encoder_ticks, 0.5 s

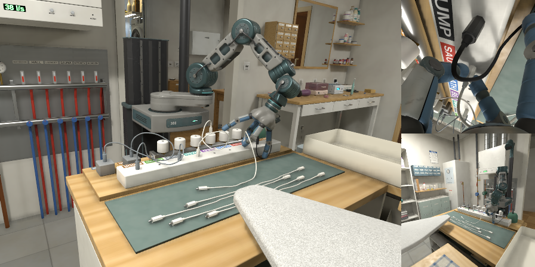R joints -56 29 39 103 33 63 37, 438 166 862, -31 -43 -85, 81 -59 0, 6, tips 0 -12 156, 98 0 156, 0 13 157, -97 0 156. Torso joints 587. Base. Camera 1180 -540 1180, -80 53 -28, 54 84 4
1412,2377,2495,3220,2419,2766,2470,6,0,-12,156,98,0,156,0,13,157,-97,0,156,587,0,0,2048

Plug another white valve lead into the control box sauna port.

1412,2378,2493,3220,2417,2767,2470,24,0,-21,158,124,0,138,0,21,158,-124,0,139,587,0,0,2048
